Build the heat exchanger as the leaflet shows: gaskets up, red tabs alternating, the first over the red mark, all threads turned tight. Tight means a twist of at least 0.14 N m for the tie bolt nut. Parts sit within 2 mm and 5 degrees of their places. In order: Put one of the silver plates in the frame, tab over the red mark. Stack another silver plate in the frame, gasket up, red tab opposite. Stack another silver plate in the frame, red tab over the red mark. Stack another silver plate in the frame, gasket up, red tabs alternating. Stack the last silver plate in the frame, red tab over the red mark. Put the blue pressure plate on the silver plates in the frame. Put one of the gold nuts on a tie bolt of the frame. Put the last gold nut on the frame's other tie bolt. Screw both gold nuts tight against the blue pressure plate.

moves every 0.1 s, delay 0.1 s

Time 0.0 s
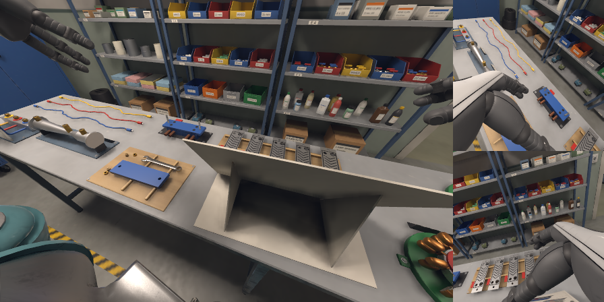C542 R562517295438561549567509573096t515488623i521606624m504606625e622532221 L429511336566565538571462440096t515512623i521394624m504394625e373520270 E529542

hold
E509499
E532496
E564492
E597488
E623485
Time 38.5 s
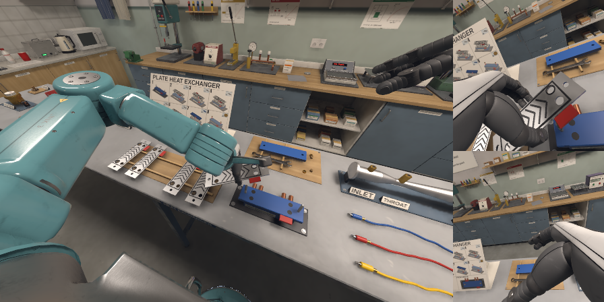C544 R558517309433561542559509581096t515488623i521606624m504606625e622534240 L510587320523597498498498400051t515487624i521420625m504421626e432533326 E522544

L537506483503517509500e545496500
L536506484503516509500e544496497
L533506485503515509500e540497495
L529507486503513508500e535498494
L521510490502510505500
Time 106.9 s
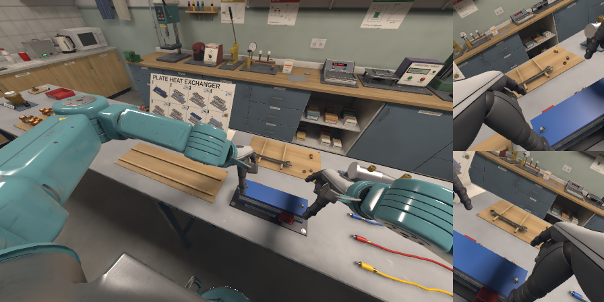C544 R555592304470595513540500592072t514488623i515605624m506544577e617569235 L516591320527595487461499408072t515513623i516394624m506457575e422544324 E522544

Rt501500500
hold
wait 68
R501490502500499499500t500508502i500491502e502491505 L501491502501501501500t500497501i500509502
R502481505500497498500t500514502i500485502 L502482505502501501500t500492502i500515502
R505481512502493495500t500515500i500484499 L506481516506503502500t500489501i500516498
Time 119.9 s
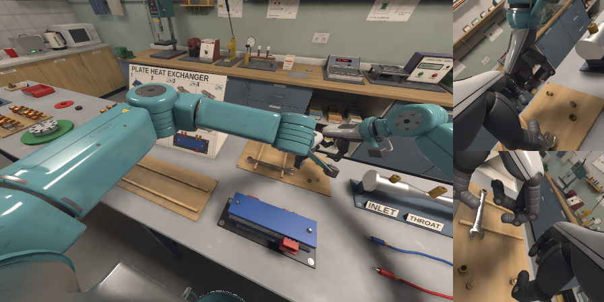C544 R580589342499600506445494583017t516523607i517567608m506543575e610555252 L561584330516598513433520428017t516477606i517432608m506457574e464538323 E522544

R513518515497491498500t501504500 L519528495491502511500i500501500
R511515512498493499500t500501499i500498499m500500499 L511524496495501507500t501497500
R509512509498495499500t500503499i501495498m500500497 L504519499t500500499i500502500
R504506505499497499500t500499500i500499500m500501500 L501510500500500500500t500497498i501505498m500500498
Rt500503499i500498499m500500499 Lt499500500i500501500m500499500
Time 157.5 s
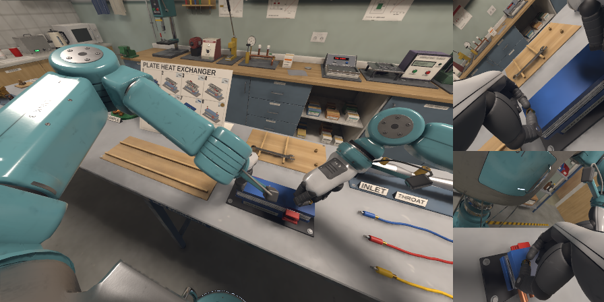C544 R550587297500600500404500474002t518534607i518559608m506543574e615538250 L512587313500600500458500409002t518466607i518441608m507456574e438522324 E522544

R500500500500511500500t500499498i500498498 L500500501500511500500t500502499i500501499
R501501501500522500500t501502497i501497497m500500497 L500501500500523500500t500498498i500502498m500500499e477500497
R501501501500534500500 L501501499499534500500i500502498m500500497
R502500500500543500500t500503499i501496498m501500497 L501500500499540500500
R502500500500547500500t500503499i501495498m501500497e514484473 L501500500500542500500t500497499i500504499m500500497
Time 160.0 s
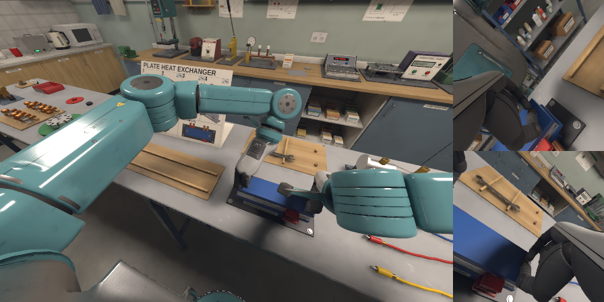C544 R552587297500600500555500584002t518534606i518557609m506545563e608526257 L512587312500600499558501581002t518466607i518443608m507455563e461534324 E522544

R500501500500499500500t500505498i501494497 L500501501501498500500t500495497i501505497
R500501500500495500500t500501499i500498499 L500501501501495500500t500498499i500502499
R500501500500484500500t500499500i500501500 L501501501501483501500t500501500i500499500
R500501501500470500500t500498500i500502500 L501501501501470501500t500502500i500498500e480498504
R500501501499457500500t500497501i500502500 L501501502501457500500t500503500
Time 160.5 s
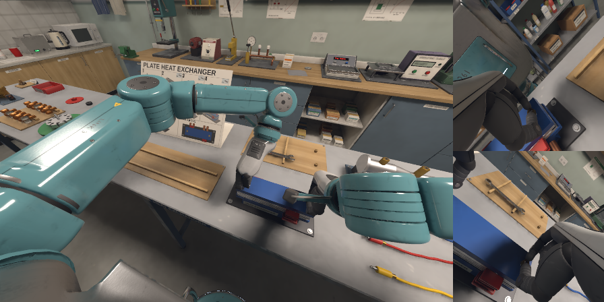C544 R552588297500600500541500591003t518534606i518558609m506545563e610526255 L513588312500600500544500590003t518466606i518442608m507455563e459534324 E522544

R500500501500450500500t500497500i500503500e529501457 L500500502500449500500t500503500i499497500
R499500501500449500500t500496500i500504500 L500499501500448500500i499497500
R499500501500451500500t500499500i499504500e515494470 L500499501500450500500e455495500
R500500501500454501500i499502500m500500501 L500500501500454500500i500497500m500501503
R500499501500458501500i500501499m500499505 L500500501499457500500i500499500m500501506e461491495
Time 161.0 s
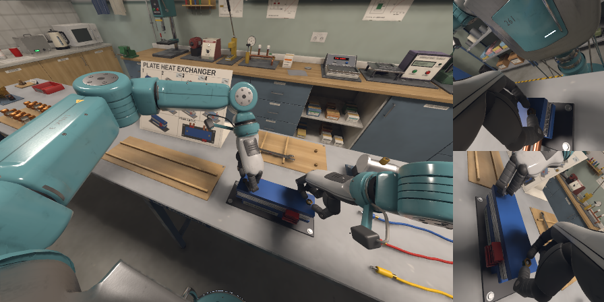C544 R551588297501600499457501590009t518529607i518563609m506545563e621526237 L513587313499600501458499591008t518470606i518438608m507455563e439533326 E522544

R500499501501460501500t500501500i500500499m500500506 L500500501500459499500
R499499501501460500500m500500506 L499500501500459499500m500500506
R498500501500459500500m500500506e498526513 L499500500500458500500m500500506e477476491
R498500500500459500500m500499505 L500500501500459500500
R499500499500462501500 L500500501500462500500t499499500e492468491
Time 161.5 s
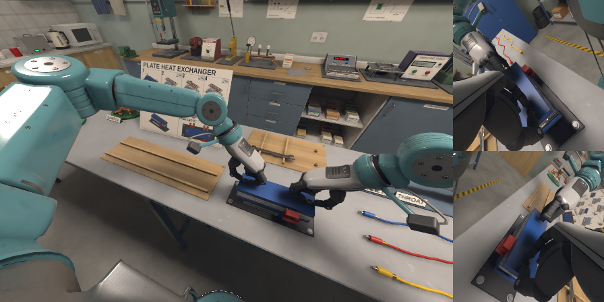C544 R551588297501600500408501538008t518530607i518563608m506544571e622530237 L513588313499600501407499537008t518470606i518437608m507456572e423526322 E522544

R499499499500465500500 L499499499499465500500
R499500499500467500500m500500501 L499500498499466500500e497494498
R499501500500464500500e493505512 L500501499500464500500e497517504
R499501500500460499500 L500501502500459500500e501529508
R499500500500457499500 L500499502501455499500
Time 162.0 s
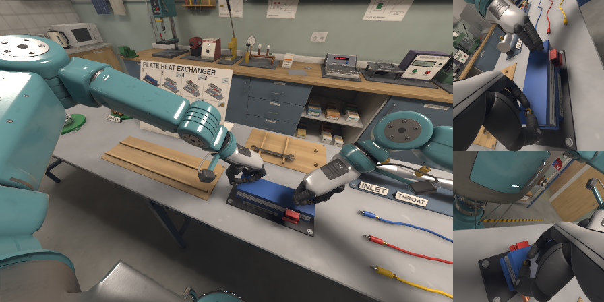C544 R550587297499600500403499474008t518530607i518563608m506543574e616536248 L512588312499600500404499473007t517469606i518437608m507456574e420519320 E522544

R499501499500452499500 L499499501501449499500
R500501499500452500500e469496531 L500499500501450500500
R500500500500469500500 L500499500501468500500
hold
L500500500500498500500
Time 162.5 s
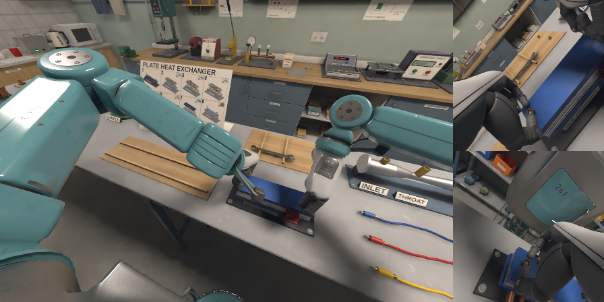C544 R550587296499600500442499418008t518530607i518563608m506543574e603536262 L512587313500600500445500416007t517469606i518437608m507456574e433524324 E522544

hold
hold
R500500500500501499500t500503500i501496500 L500501500500501500500t500497500i500503500
Rt500505500i501495500 L500501500500502500500t500495500i500505500
R500500500500502500500i501495500
R500500500500503500500i500495500 L500500500499502500500t500498500i500505500
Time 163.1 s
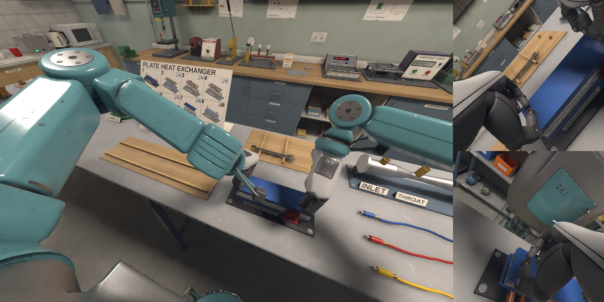C544 R550587296500600500442500419004t518533607i518561608m506543574e603536263 L512587313500600500445500417004t517467607i518439608m507456574e433524324 E522544

R500500500500506500500t500497500i500495500 L500500500500506500500t500502500i500505500
R500500500500511500500t500499499i500498499 L500500501500512500500t501500498i501502498
R500501501500523500500t501502497i501496497m500500498 L501501500500523500500t501496497i501504497m500500497
R501501502500534500500t500504498m500500497e521498479 L501501500499533500500t501498498i501502497e471500494
R501500501500540500500t500506498i501494497m500500497 L501501499499540500500t500496499i500504499m500500497
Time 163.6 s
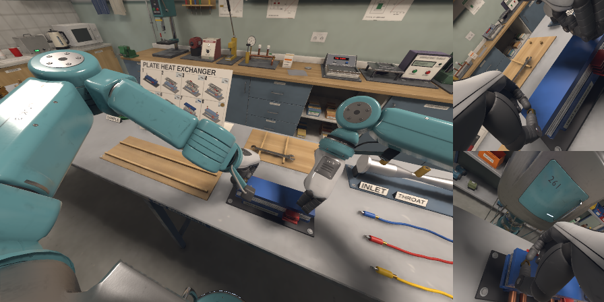C544 R550587296501600500427500431003t518532606i518558608m507543574e606536260 L512587313500600500430500429003t518467606i519442608m507456573e428525323 E522544

R501500501500542501500i501493497m500500497 L501501499500543500500m500500497e480491492
R501501501500541501500m500500497 L501501499500543500500t500496498i501506498m500500497
R502501501501539500500t500506497i501492496m500500497 L500501500500540500500t501495498m500500497
R502501500500537500500t501507497i502492495m500500497e517491473 L501501500500538499500t501493497i501507497m500500497
R502501500500538500500m500500497 L501501500500539499500m500500497e505528506
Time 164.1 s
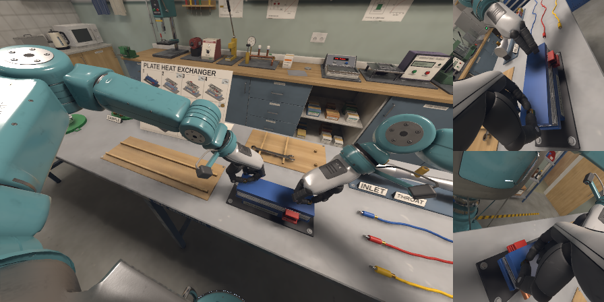C544 R550588297501600500400501497002t518534606i518558609m507544569e618535246 L512588313499600500400499494002t517467606i518442608m507456568e419522321 E522544

R502501500500540500500e510481478 L501501500500542500500m500500497e510542509
R502501500500541500500m500500497 L500501500500544500500t501492496m500500497
R501501499500540501500 L500501499500542500500
R501501499500538500500e499478493 L500501500500540500500
R501501499500537500500m500501498 L500501500500540501500m500499499
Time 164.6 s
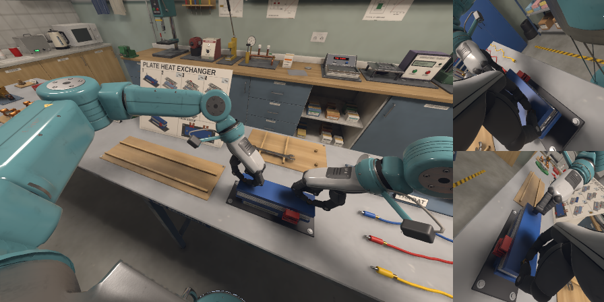C544 R551587297500600500423500564002t518534606i519558609m507544564e622525235 L513587312500600500422500563002t518467607i518443608m507456564e425535324 E522544

R501501499500539500500 L500501500500541501500
R501501499500542500500 L500501500500543501500
R501501499500546500500e487499525 L500501500500547500500e544502502
R501501499500550499500 L499501499501552500500e547495499
R500501499500553499500 L499501500501555500500
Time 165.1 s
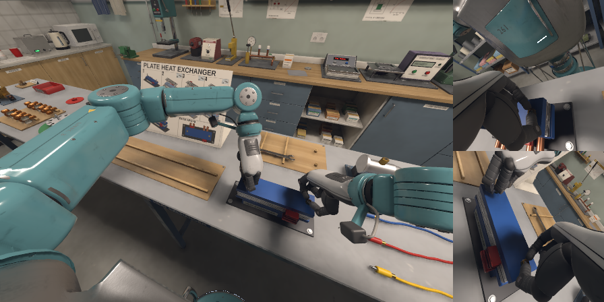C544 R551588297500600500486500599002t518534606i519558608m507545563e619522240 L513587312501600499487501599002t518466607i518443608m507455563e444539326 E522544

R500501499500553499500 L499501500501555501500e544488493
R500501499501538499500 L499501500501540501500e531485494
R500501500500518499500 L500501501501519501500
L500501501
hold
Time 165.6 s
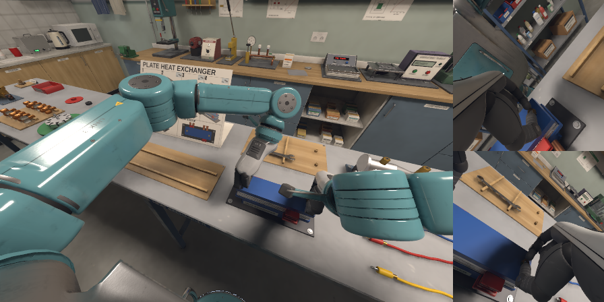C544 R552587296499600500555500584002t518534606i519558608m507545563e607520257 L512587312500600499558500582002t518466607i518443608m507455563e461534323 E522544

Rt500506498i501492496 Lt501493496i501506497
R500501501500499499500t500503499i500496498 L500501501501499501500t500497499i500503499
R500501501500497499500t500499500i500501500 L500501501501497501500t500501500i500499500
R500501501500487500500 L500501501501487501500
R500501501500474500500t500498500i500502500e519500479 L501501501500474500500t500502500i500498500
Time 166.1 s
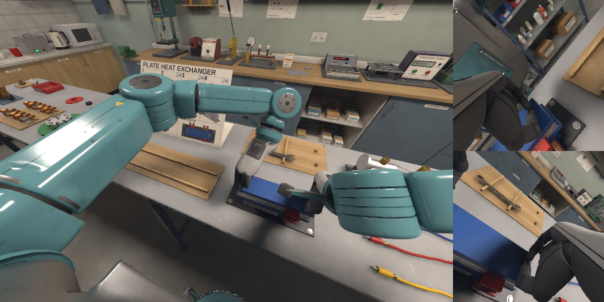C544 R551587296500600500552500585003t518534606i519558608m507545563e606520257 L513587312500600500555500584003t518466606i518442608m507455563e461534324 E522544

R501500501500463500500t500497501i500503500 L500500501500462500500t500503500i500497500e472500505
R500500501500456499500t500496501i500504500 L500500501500453501500t500504500i499497500
R500500501500452500500t500498500i500504500m500499503 L500500501500448501500t500502500i499497500e457499504
R500501501500451500500t500500499i499502500m500499506 L500500501500448500500i499497500m500501505
R500500501500455500500t500501500e510493476 L500500502500452500500t500499500m500502507e455494498
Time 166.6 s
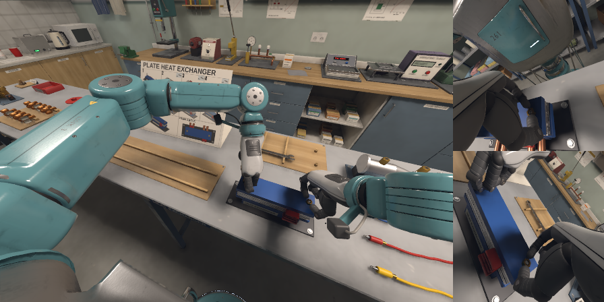C544 R551588297501600499481501598009t518530607i519563608m507544564e618522241 L513588312499600500480500598008t518470606i518438608m507455563e445534326 E522544

R499499501500460500500m500500506 L500499501500457500500i500499500m499501509
R499499501500463501500m500500506 L499500500500460500500
R499500501500464501500 L500500500500460499500m500499504e468487493
R500500501501464500500m500500503e503521504 L500500501500461499500m500500502
R499500500501465500500e503536508 L500500501500462500500m500500502
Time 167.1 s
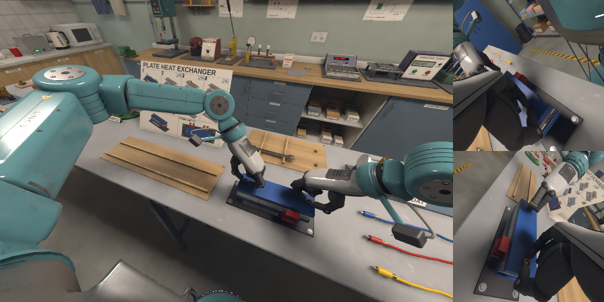C544 R551588297500600500422500563008t518530607i518563608m507543573e621520235 L513588313500600500417499556008t518469606i518437608m506456573e426530324 E522544

R499500499500466500500 L500500501500463500500e490473492
R499500499500467500500 L500500500500465500500
R499500500500468500500 L498500499499466500500e496484495
R499500500500468500500e494505512 L499500499499465500500e496505500
R499500500500467500500 L499500500500463500500e498521504
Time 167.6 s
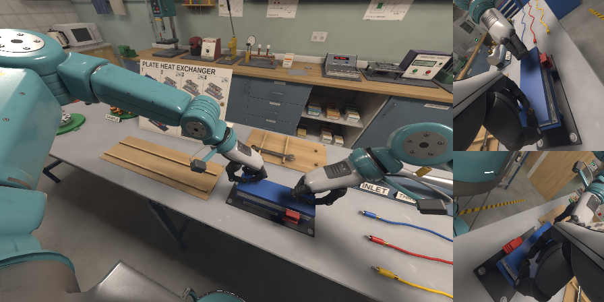C544 R550587297500600500400500508008t518531607i518563608m507543574e620532242 L512587312499600500400499495008t518469606i518437608m506457574e420517320 E522544

R499501500500471499500e486507521 L500500502501460500500e505525508
R499501500500484499500 L500500502501454500500
L500500501500449500500
L501498500501447499500
R500500500500500500500 L500499499501455500500e546496506
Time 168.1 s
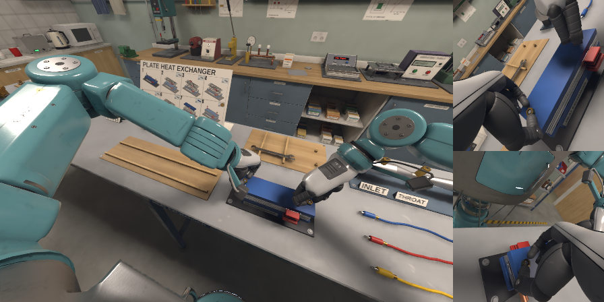C544 R550588297500600500403500476008t518531607i518563608m507543574e615535249 L512588313499600499435499424008t518469606i518437608m506457574e427526323 E522544

R500500500 L500500500501474500500
hold
hold
hold
R500500500500501500500t499505500i500495500 Lt500496500i500505500
L500500500500501500500t500495500
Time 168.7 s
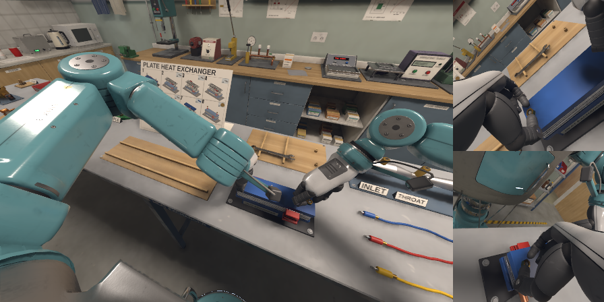C544 R550587297500600500403500476008t518531607i518563608m507543574e615535250 L512587313500600500462500407008t518469606i518437608m506457574e439525325 E522544

R500500500500502500500i501494499 L499500499500502500500i501505500
R500500500500503500500t500498499i501494499 L499500500500503500500t500502500i501505500
R500501501500506500500i500499499 L500500501500506500500i501505500
R500501501500511500500t501501498i501497498 L500501500499511500500t500500499i500502499
R501501501500523500500m500500498 L500501499499523500500t500497498i500503497m500500497
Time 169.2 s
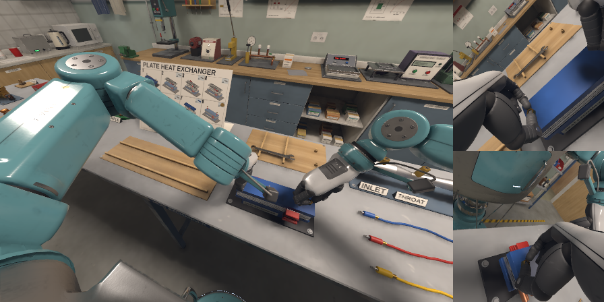C544 R550587297500600500402500481003t517532606i519557608m507543574e616535249 L512587313500600501457501410003t518468607i519443609m506457574e438525325 E522544

R502500500500534500500t501503499i501497499m500500497e514491477 L501501499500534500500t500496498e466501495
R502500500500541500500t500503499i500495498 L501500500500540500500t500495498i501506497m500500497
R502500500500544500500t500504499m500500497e511480476 L501500500500542500500m500500497
R501500500500543500500t500504498i501493497m500500497 L501500500500540500500t501494498m500500497e476497493
R501501500500540500500t500505498m500500497 L501500499500537500500t501494497i502508496m500500497e487490494
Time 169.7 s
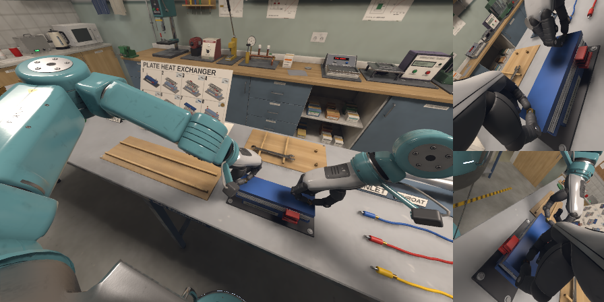C544 R551587297501600500408501540002t518534606i518558608m507543570e621529238 L512587313499600500414499448002t517466606i518442608m506457571e422526322 E522544

R501501499500538501500t500506497i501492496m500500497e500482493 L501501499500535500500t501493497m500500497
R501501499500538501500i501492496m500500497 L501501499500535499500
R501501499500539500500 L501500499500537499500i501508496m500500497
R501501499500541500500m500500497e493499515 L501500499500538500500e505524505
R501501499500546500500 L501501499500542500500m500500497
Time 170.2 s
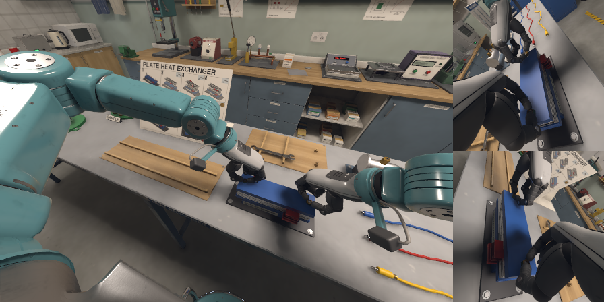C544 R551587297501600500456501590001t518534606i518558608m507544566e621522236 L512587313500600500401500511002t517466606i519443608m506456567e418525321 E522544

R501501499500550500500 L500501499500547500500
R501501499500553500500m500501499e470495543 L500501499500550500500
R501501499500554500500 L500501499500551500500m500499499
R500501499500538499500 L500501499500551500500
R500501500500516499500 L500501499500552500500
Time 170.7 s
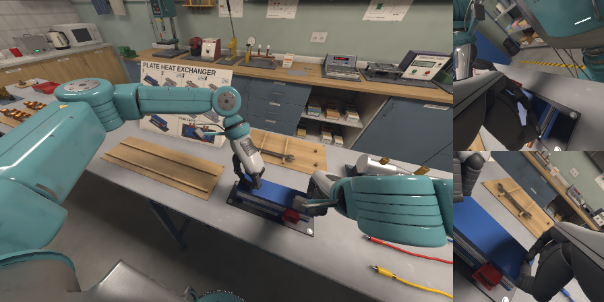C544 R552588297500600500543500590002t518534606i518557608m507544563e609521254 L513588312500600500442500581002t518466606i519443608m506456564e432537325 E522544

L500500499500552500500e547498500
R500501500500501500500 L500500500501551499500e545492498
L500501500501551500500
L499501500501550500500e538488493
L500500500501535500500e525485494
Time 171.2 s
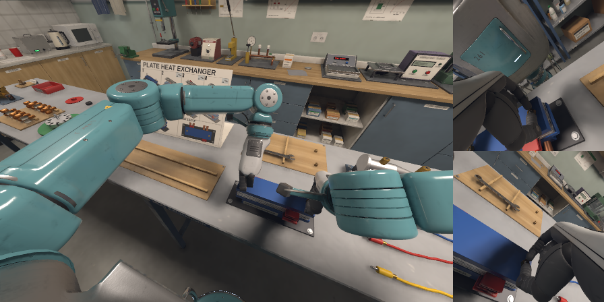C544 R552587296500600501556499583002t517534606i518557608m507544563e606521257 L513587312500600499530501595002t518466607i519443608m506456563e455537325 E522544

L500500501501515500500
hold
hold
R500501500500498500500t501505498 L500501501501498500500t501493497i501506497
R500501500500495500500t500502499i500497498 L500501501501494500500t500497499i500503499
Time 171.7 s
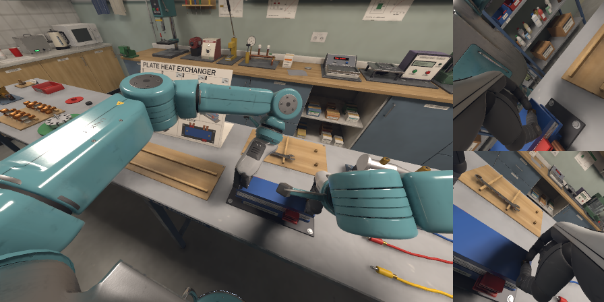C544 R551587296500600501555499583002t517534606i518557608m507544563e606521257 L512587312500600499558501581002t518466607i519443608m506456563e461533323 E522544

R500501501499483500500t500499500i500501500 L501501501500483500500t500501500i500499500
R500501501499470500500e521499475 L501501501500470500500e479499504
R500501501500457500500t500497500i500502500 L501501502500457500500t500503500i500498500
R500500501500449500500t500497500i500503500 L500500502500449500500t500503501i500497500
R499500501500448500500t500496500i500504500e524501461 L500500501500449500500t500504500i500497500e455498503
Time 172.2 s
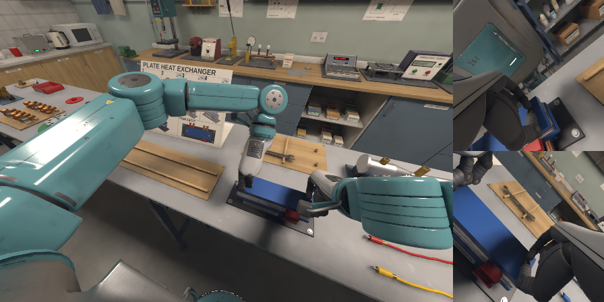C544 R551588297500600500518500598004t518533606i518559608m507544563e614522248 L513588312500600500521500598004t518467607i519441608m506456563e453533325 E522544

R499500501500451500500t500499500e513491472 L500500501500452500500t500501500i499497500
R499500501500456501500i499503500m500500502 L500500501500456500500i499497500m500500502
R500499501500461501500m500499506 L500500500500461500500m500501506
R500499501500464500500i500501499m500500506 L500500500500464499500m500502507e469491495
R500499502501464500500m500500506e502517504 L500500501500464499500m500501507
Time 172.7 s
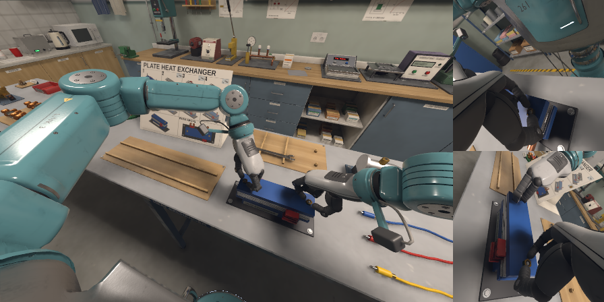C544 R551588297500600499439501579008t518530606i518563608m507544565e621520235 L513588313499600501441499581008t518470607i518437608m506456565e432532325 E522544

R499500501500461500500m499500506e503535509 L499500501500461500500m500500505
R499501499500458500500 L499500501500459500500m500499504e482474491
R499500499500459501500i500499500 L500499500500461500500
R498500499500463501500m500500501 L499499500499465499500
R499500499500467500500 L499499500499467499500e497482494
